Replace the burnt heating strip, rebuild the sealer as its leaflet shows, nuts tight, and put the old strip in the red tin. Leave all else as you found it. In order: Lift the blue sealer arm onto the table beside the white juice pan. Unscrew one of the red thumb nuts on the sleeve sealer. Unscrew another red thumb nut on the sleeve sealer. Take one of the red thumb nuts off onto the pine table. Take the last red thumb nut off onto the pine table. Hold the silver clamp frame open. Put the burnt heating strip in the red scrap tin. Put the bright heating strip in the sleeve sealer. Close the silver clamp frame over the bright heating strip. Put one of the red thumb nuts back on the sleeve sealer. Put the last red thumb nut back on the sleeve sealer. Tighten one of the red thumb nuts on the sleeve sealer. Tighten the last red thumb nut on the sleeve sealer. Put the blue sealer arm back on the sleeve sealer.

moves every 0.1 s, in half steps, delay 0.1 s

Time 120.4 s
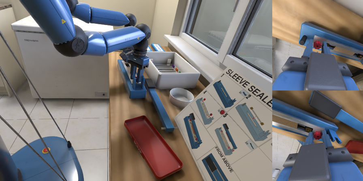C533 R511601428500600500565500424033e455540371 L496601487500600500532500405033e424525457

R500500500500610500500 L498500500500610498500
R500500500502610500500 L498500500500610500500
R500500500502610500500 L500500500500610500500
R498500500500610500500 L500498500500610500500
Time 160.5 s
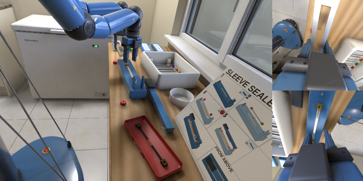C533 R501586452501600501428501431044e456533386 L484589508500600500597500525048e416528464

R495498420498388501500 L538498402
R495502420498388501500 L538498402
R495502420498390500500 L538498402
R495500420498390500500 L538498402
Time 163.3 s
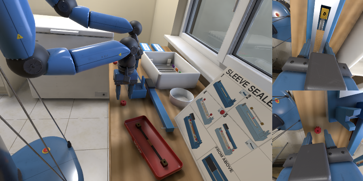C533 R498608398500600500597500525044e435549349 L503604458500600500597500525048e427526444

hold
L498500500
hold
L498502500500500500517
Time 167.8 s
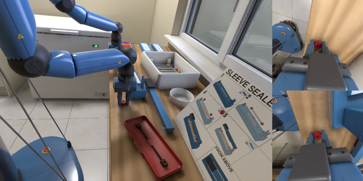C533 R498617398500600500597500526027e435549350 L477617510500600500597500525027e417526468

R500436502500496500500 L500442498500498500500
R502418507500488500500 L501424494500492500500
R507410520500462500500 L513414482500468500500
R516412537500432500500 L526416469498442500500
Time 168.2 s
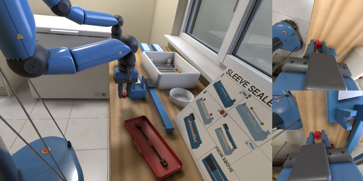C533 R498604399501600500596499530027e435549350 L477605509500600500596500528027e412531464

R523418551500410502500 L537432458498420501500
R525426558500398502500 L543450451500404502500
R527452560500394500500 L546472447500400500500
R527480560500392500500 L546490447500400500500
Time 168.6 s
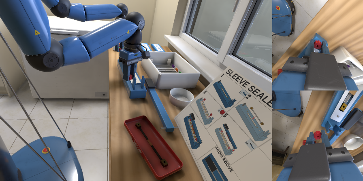C533 R503586409500600500559500580027e444546358 L484590501500600500566500575027e415531461

R525494560500392500500 L541500448500402500500
R523498559500396500500 L538504454500410500500
R520510552500406498500 L527520467500436498500
R518522544502422499500 L515534481500464498500
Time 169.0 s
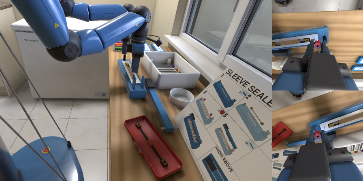C533 R508583422500600499483501598027e452542368 L493590490499600500499500600027e421528457

R512544526502452500500 L506532493498484500500
R504556509500480500500 L502518499
R500546502 L500508500
R498526500
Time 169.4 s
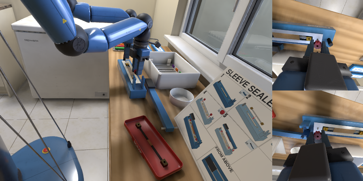C533 R511592428500600499446500584027e455540372 L496596487500600499482500598027e423526457

R499510498
hold
hold
hold
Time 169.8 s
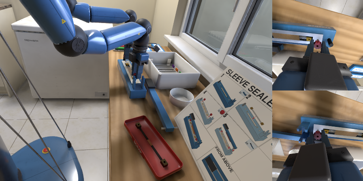C533 R511596428500600500446500584027e455540371 L496596487500600500482500598027e423526457

R500502500 L498502500
R500506500 L498506500
R500512500 L500510500
R500516500 L500514500
R500518500 L500518500
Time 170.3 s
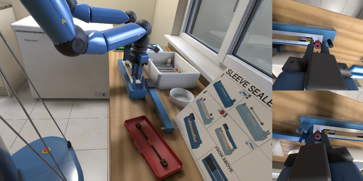C533 R511597428500600500446500584027e455540371 L495597487500600499482500598027e423526457

R500518500 L500518500
L500512500
R500502498
hold
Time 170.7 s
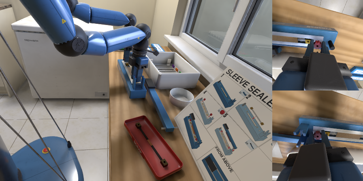C533 R511601428500600500446500584027e455540372 L496600487500600500482500598027e424525457

hold
R500502498500546500500 L498504500500546498500
R500502498500592500500 L498504500500592498500
R500502498500608500500 L498504500500608500500
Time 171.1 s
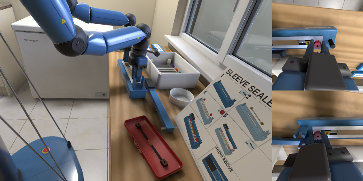C533 R511601428500600500467500594027e455540371 L496600487500600500506500600027e423526457

R500502498500610500500 L498504500502610500500
R500502498500612500500 L498504500500612500500
R500502498500612500500 L500504502500612500500
R500502498500612500500 L500504502500612500500
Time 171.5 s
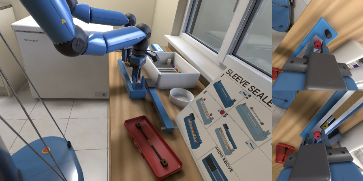C533 R511601428500600500548500588027e455540371 L496601487500600500578500563027e423526457

R500502498500610500500 L500504502500612500500
R500502498500610500500 L500504502500610500500
R500502500500610500500 L500504502500610500500
R500502500500612500500 L500504502500612500500
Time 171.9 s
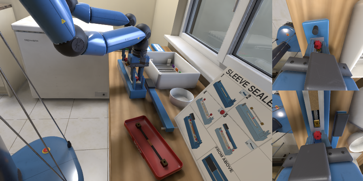C533 R511601428500600500597500524027e455540371 L495601487500600500599500485027e424525457

R500502498500612500500 L500504502500612500500
R500502498500610500500 L500504500500610498500
R500502500500610500500 L500504500500610498500
R500502500500610500500 L500504500500612500500
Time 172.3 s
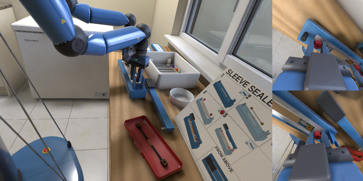C533 R511601428500600500582500443027e455540371 L495601487500600500555500417027e423526457

R500502500500608500500 L500504500500612500500
R500502500500610500500 L500504500500612500500
R500502500500610500500 L500504500500612500500
R500502500500610500500 L500504500500612500500
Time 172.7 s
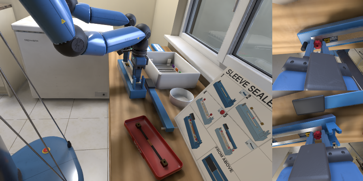C533 R511601428500600500513500401027e455540371 L495601487500600500475500403027e424526457

R500502500500610500500 L500504500500612500500
R500502500500610500500 L500504500500610500500
R500502500500610500500 L500504500500610500500
R500502500500610500500 L500504500500612500500
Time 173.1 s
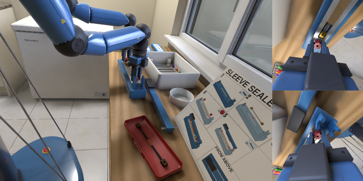C533 R511601428500600500436500423027e455540371 L495601487500600500412500453027e424526457

R500502500500610500500 L500504500500612500500
R500502498500610500500 L500504500500612500500
R500502498500610500500 L500504500500612500500
R500502498500610500500 L500504500500610500500
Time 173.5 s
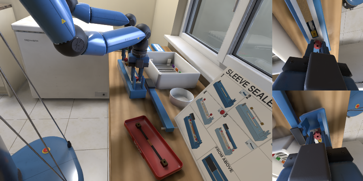C533 R511601428500600500400500496027e455540371 L496601487500600500406500535027e424526457

R500502498500602500500 L500504500500604500500
R500502498500564500500 L500504500500566500500
hold
hold
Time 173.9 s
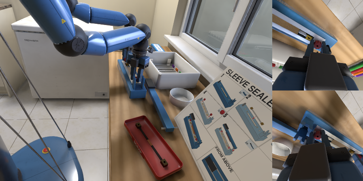C533 R511601428500600500415500553027e455540372 L496601487500600500442500581027e424525457

R500502500500500500500
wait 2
R500502498500498500510 L500504500500502500510
R500502498500498500506 L500504500500502500506
L500504500500500500500
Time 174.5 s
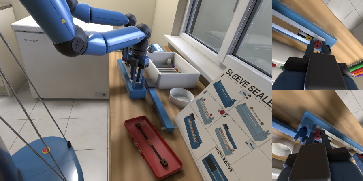C533 R511601428500600500416500554027e455540372 L496601487500600500442500582027e424525457

hold
hold
hold
R500498500500492500500 L498498500500492500500
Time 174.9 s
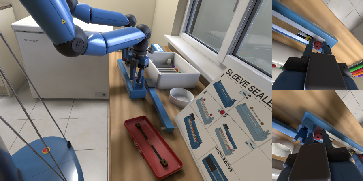C533 R511601428500600500415500553033e455540371 L496601487500600500442500582033e424526457

R498498501500454500500 L498498500500454500500
R500498502500412500500 L498498500500412500500
R500500500500394500500 L500500500500394500500
R500500500500390500500 L500500500500390500500
